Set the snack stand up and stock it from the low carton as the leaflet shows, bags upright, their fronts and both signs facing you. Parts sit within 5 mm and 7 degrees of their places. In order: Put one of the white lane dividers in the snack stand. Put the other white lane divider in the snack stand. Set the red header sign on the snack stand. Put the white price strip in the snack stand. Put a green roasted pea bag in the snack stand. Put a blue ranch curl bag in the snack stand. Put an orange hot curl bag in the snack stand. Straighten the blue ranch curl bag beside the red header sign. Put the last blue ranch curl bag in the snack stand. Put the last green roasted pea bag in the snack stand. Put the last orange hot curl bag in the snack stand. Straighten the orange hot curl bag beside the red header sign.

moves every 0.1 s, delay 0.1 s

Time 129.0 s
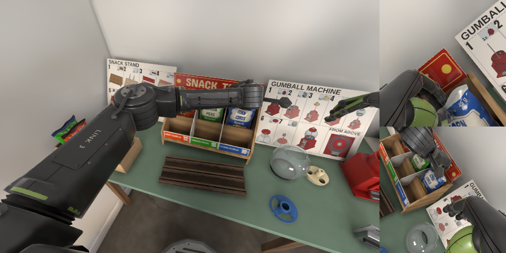C545 R594561306500600500469500595096t515488623i521606624m504606625r487607622l472604602e635547224 L557591374510593536474537411002t517463625i522449622m504444623r488449619l472443609e469552318 E509545

L501496499
L501499499
L500502498
L499504497
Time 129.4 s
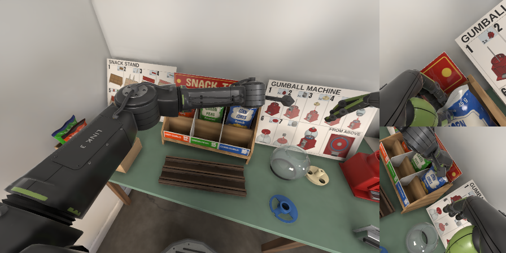C545 R594561306500600500469500595096t515488623i521606624m504606625r487607622l472604602e635547224 L558590374510593536475537411002t517463625i522449622m504444623r488449619l472443609e470552318 E509545

L499505497
L498506498
L498504498
L498502499t501488496
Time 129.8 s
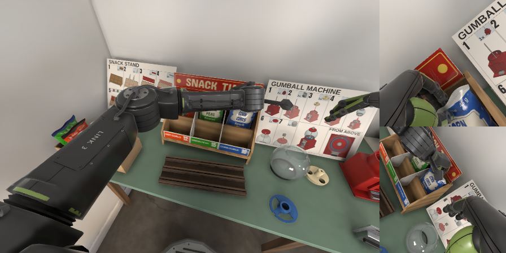C545 R594561306500600500469500595096t515488623i521606624m504606625r487607622l472604602e635547224 L558593374510593536474537411002t517463625i522448622m504444623r488449619l472443609e470553318 E509545

hold
L499500499
hold
hold
